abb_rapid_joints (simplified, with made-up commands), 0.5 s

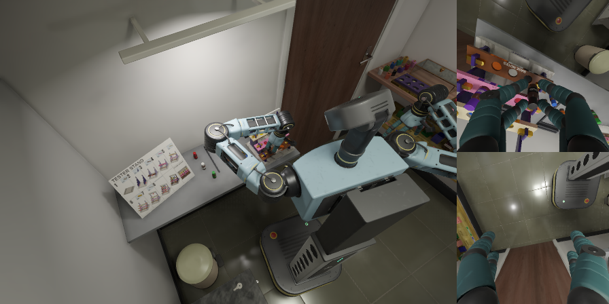R joints 107 133 -83 139 -82 112 97, 193 -453 215, 0 0 -100, 2 100 0, 112, tips 19 -66 131, 19 66 131, -19 66 131, -19 -66 131. L joints 98 32 -101 123 -98 86 -140, 380 76 126, 16 10 -98, -62 78 -2, 14, tips 19 15 131, 19 -15 131, -19 -15 131, -19 15 131. Torso joints 661. Base. Camera -241 421 1061, 58 -11 -81, -29 -95 -8
T_ROB_R: MoveAbsJ [107.3,133.3,-82.7,138.9,-82.4,111.8,97.2], v10, fine, tool0;
T_ROB_R: g_MoveTo 111.7;
T_ROB_R: Set_thumb [18.6,-65.9,131.1];
T_ROB_R: Set_index [18.6,65.8,131.2];
T_ROB_R: Set_middle [-18.6,65.7,131.2];
T_ROB_R: Set_ring [-18.6,-65.8,131.2];
T_ROB_L: MoveAbsJ [97.5,31.7,-101.1,122.8,-97.8,86.3,-140.0], v10, fine, tool0;
T_ROB_L: g_MoveTo 13.5;
T_ROB_L: Set_thumb [18.5,15.1,130.8];
T_ROB_L: Set_index [18.6,-14.6,130.9];
T_ROB_L: Set_middle [-18.6,-14.9,131.0];
T_ROB_L: Set_ring [-18.6,15.1,131.2];
Set_torso [660.7];
Set_base [0.0,0.0,0.0];

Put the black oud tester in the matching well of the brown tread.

T_ROB_R: Set_thumb [18.6,-65.8,131.2];
T_ROB_R: Set_index [18.6,65.7,131.2];
T_ROB_R: Set_ring [-18.6,-65.7,131.2];
T_ROB_L: MoveAbsJ [96.6,31.3,-101.9,123.0,-100.3,83.2,-152.6], v30, fine, tool0;
T_ROB_L: g_MoveTo 13.9;
T_ROB_L: Set_thumb [18.5,15.3,130.9];
T_ROB_L: Set_index [18.6,-14.9,131.0];
T_ROB_L: Set_middle [-18.6,-13.7,130.4];
T_ROB_L: Set_ring [-18.6,13.1,130.2];
